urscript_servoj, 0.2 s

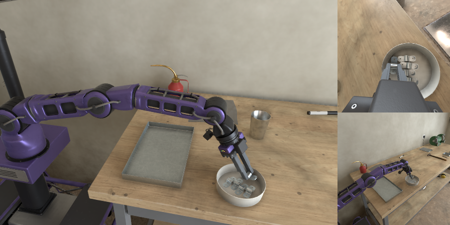R joints -1 69 -8 26 7 56 34, 841 -13 45, 50 -3 -87, -51 -81 -27, 17. Torso joints 65. Camera 729 -673 652, -18 83 -52, 98 21 0
servoj([-0.0219, 1.1962, -0.1426, 0.4453, 0.1244, 0.9835, 0.5900])
rq_move(199)
set_torso([0.065])

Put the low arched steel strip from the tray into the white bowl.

servoj([-0.0193, 1.2170, -0.1417, 0.4247, 0.1249, 0.9816, 0.5903])
rq_move(255)
